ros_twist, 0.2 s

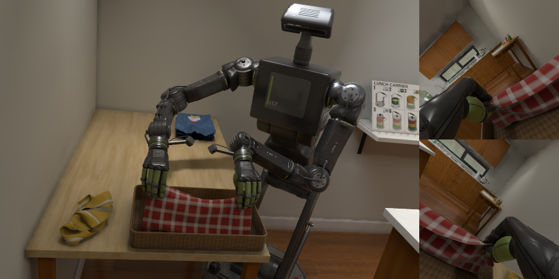R 653 -131 133, 33 27 -90, 70 57 43, 0, tips 15 37 125, 20 50 126, 2 48 125, -13 47 122, -28 49 109. L 498 67 117, 33 28 -90, -70 -57 -44, 0, tips 14 -38 125, 20 -54 127, 3 -53 126, -12 -49 122, -28 -48 109. Base. Camera 1423 461 722, -80 -47 -38, -54 83 13

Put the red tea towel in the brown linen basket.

right_twist: {linear: {x: -0.019, y: -0.012, z: -0.019}, angular: {x: -0.05, y: 0.03, z: 0.00}}
right_gripper: {position: 0.000}
right_thumb: {thumb_x: 0.000, thumb_y: 0.000, thumb_z: 0.000}
right_index: {index_x: 0.000, index_y: 0.000, index_z: 0.000}
right_middle: {middle_x: 0.000, middle_y: 0.000, middle_z: 0.000}
right_ring: {ring_x: 0.000, ring_y: 0.000, ring_z: 0.000}
right_little: {little_x: 0.000, little_y: 0.000, little_z: 0.000}
left_twist: {linear: {x: -0.014, y: -0.014, z: -0.016}, angular: {x: -0.05, y: 0.03, z: 0.00}}
left_gripper: {position: 0.000}
left_thumb: {thumb_x: 0.000, thumb_y: 0.000, thumb_z: 0.000}
left_index: {index_x: 0.000, index_y: 0.000, index_z: 0.000}
left_middle: {middle_x: 0.000, middle_y: 0.000, middle_z: 0.000}
left_ring: {ring_x: 0.000, ring_y: 0.000, ring_z: 0.000}
left_little: {little_x: 0.000, little_y: 0.000, little_z: 0.000}
cmd_vel: {linear: {x: 0.000, y: 0.000}, angular: {z: 0.00}}
